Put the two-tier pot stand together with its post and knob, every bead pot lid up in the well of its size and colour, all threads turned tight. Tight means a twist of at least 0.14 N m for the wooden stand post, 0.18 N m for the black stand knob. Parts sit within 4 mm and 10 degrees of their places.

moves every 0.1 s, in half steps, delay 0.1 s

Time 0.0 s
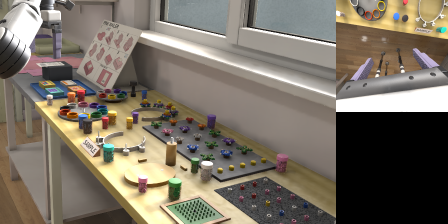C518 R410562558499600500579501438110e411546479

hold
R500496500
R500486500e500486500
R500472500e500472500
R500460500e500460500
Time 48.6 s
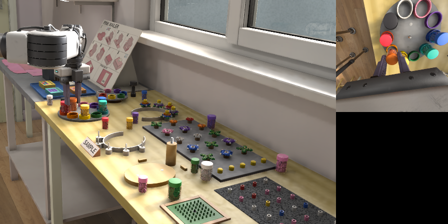C518 R422610594499600500575501567029e428547504

R500518500
R500516500
R500514500
R500510500
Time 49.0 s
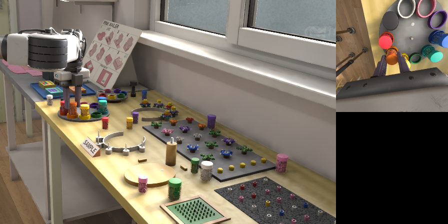C518 R422614594499600499575501567029e428549505

R500506500500500500510
R500504500
hold
hold
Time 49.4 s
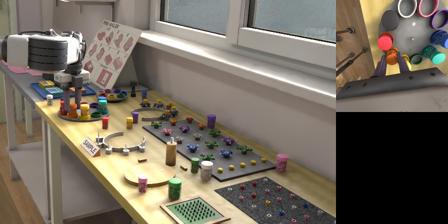C518 R422615594499600499575501567029e428550505

hold
hold
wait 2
R500490500
R500480500
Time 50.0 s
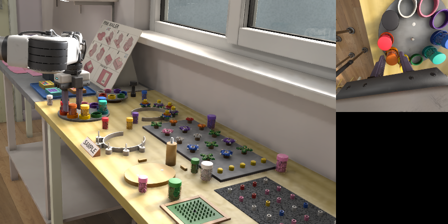C518 R422614594499600499575501567039e428550505

R500470500
R500464500e501478498
R500466500e504476498
R500476500
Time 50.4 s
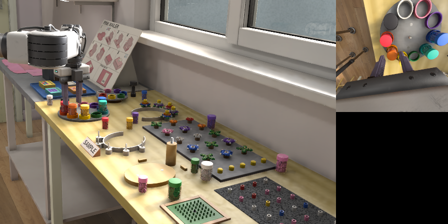C518 R422607594499600499575501567039e428546504

R500488500
hold
hold
hold
B502500497
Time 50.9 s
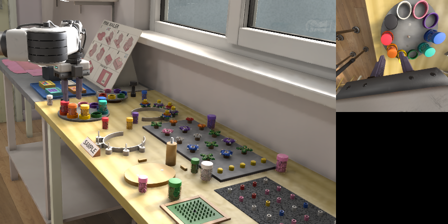C518 R422606594499600499575501567039e428545504

B508501488
B517501474
B525502460
B533502449
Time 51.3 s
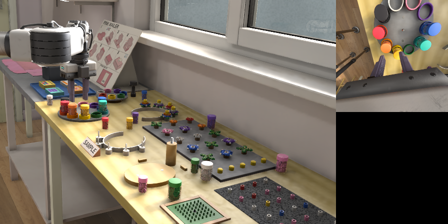C518 R434606591499600500579501561039e433545501

B539502440
B544502432
B547502427
B548501426
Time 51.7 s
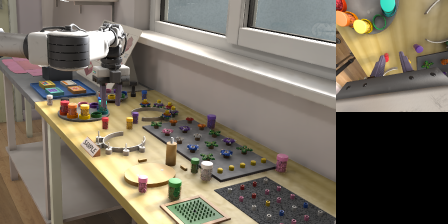C518 R465606577498600500589501545039e447545489

B546501427
B544501431
B540502437
B534502447
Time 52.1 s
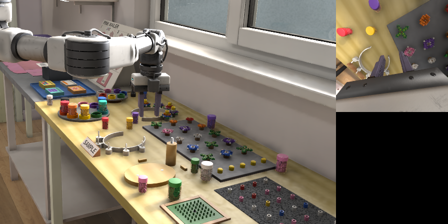C518 R495606556498600500597502526039e460545474

B527502458
B519501470
B510501483
hold
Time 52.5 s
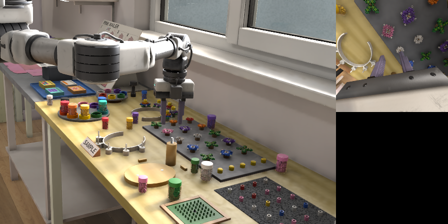C518 R507606544498600500599502516039e464545466

hold
R500498500
hold
hold
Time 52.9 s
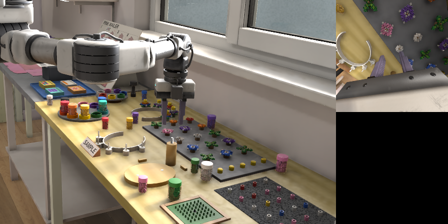C518 R507606545498600500599501517039e464545466

hold
R503498490
R509498476
R517496457500502500500
R525496440500502500505
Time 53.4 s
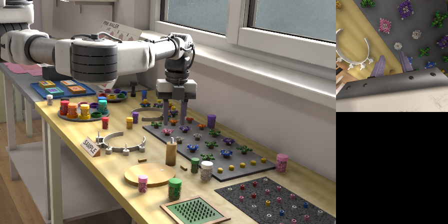C518 R509605540499600500599501516039e462545463

R532494423500502500500e468494469
R536492411e464492465
R538490405498502499500e464492471
R538492405e470494476
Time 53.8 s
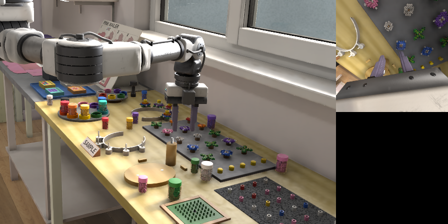C518 R516604522499600500599501515044e455544457

R537494406499502502500e475500480
R537490406500504500500e475496483
R537494406e477494484
R536500411
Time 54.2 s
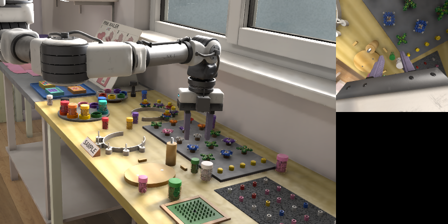C518 R525602500499600501599501513044e449544453

R531504427498502499500
R520518447
R511526470
R504526488
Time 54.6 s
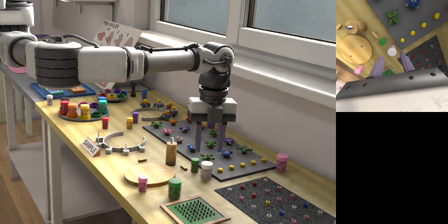C518 R529605490499600500599501512044e448546452

R500520500
R500514500
R500508500
hold
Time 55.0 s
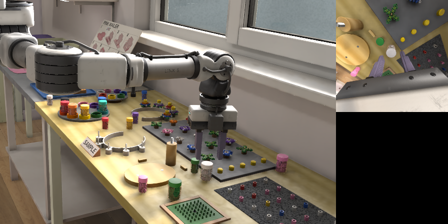C518 R529609490499600500599501512044e448548452

hold
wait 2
R500510503e503496500
R499520504
R496530505
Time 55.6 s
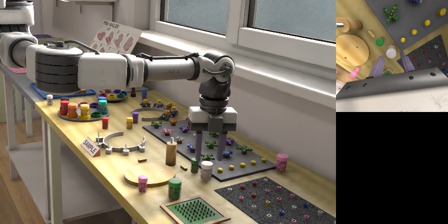C518 R529611490499600500599501512044e448547452

R497534503
R499528502
R500518500
R500510500
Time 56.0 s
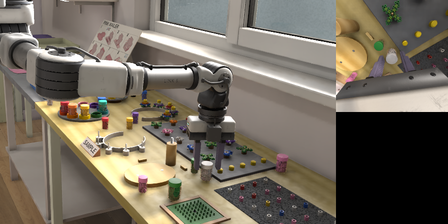C518 R528616491499600500599501512044e448551452

hold
hold
R500500500499500502480
hold
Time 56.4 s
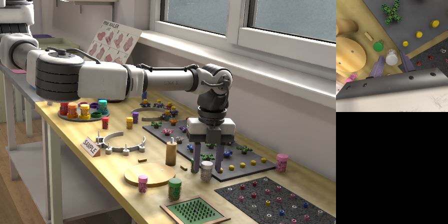C518 R529617491499600500599501512044e448551452

R500500500500500500500
hold
hold
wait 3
R500486500
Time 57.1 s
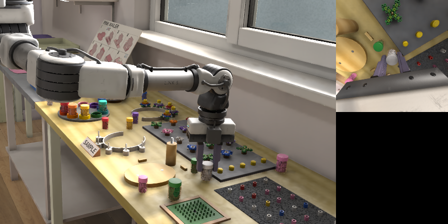C518 R529617491499600500599501512029e448551452

R500468500
R500444500
R499424502
R492412509e500452500
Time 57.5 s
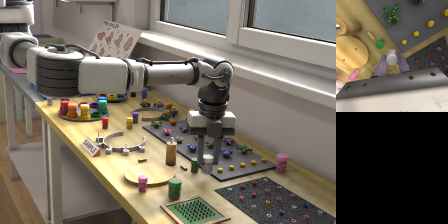C518 R529608491499600500599501512029e448546452

R482414522e497446500
R464434545e490458497
R443462567e487478494
R433480580e489486494
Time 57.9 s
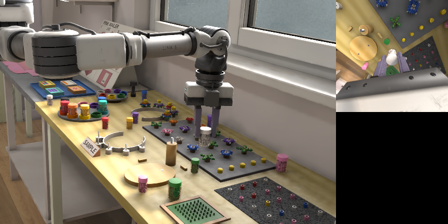C518 R523593498499600499599501512029e446538451

R426496585e495496496
R426504585502500501500
R428506586e508498506
R427506587e512496507
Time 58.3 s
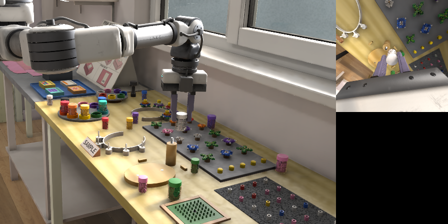C518 R508592515499600499599501512029e446537451

R425506586e518496512
R426506585e525498517
R426506585e533494526
R428504586e540496533
